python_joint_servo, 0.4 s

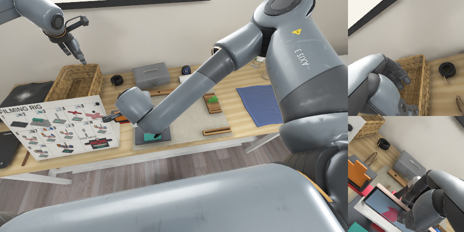R joints 97 36 -101 130 48 -83 120, 434 59 253, 3 -7 -100, 100 3 3, 2, tips 17 34 123, 24 54 125, 6 53 125, -13 42 57. L joints 89 70 -83 76 -108 68 -120, 689 299 359, 0 0 -100, -87 -50 0, 40, tips 17 -18 123, 26 -75 124, 6 -75 125, -13 -40 67. Torso joints 720. Base. Head -10 58. Camera 118 -12 700, 52 -9 -85, -17 -98 0
right.servo_j([1.692, 0.634, -1.768, 2.272, 0.835, -1.457, 2.093])
right.gripper.move(0.002)
right.move_thumb(0.017, 0.034, 0.123)
right.move_index(0.024, 0.054, 0.125)
right.move_middle(0.006, 0.053, 0.125)
right.move_ring(-0.013, 0.042, 0.057)
left.servo_j([1.555, 1.226, -1.456, 1.334, -1.878, 1.184, -2.092])
left.gripper.move(0.040)
left.move_thumb(0.017, -0.018, 0.123)
left.move_index(0.026, -0.075, 0.124)
left.move_middle(0.006, -0.075, 0.125)
left.move_ring(-0.013, -0.040, 0.067)
torso.move(0.720)
base.move(0.000, 0.000, 0.000)
head.move(-0.175, 1.017)

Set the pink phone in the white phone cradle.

right.servo_j([1.686, 0.625, -1.773, 2.264, 0.826, -1.457, 2.097])
right.gripper.move(0.000)
right.move_thumb(0.021, 0.064, 0.110)
right.move_index(0.023, 0.036, 0.117)
right.move_middle(0.006, 0.037, 0.116)
left.servo_j([1.555, 1.228, -1.456, 1.335, -1.878, 1.184, -2.091])
left.move_middle(0.006, -0.076, 0.125)
left.move_ring(-0.013, -0.041, 0.066)
head.move(-0.175, 1.015)
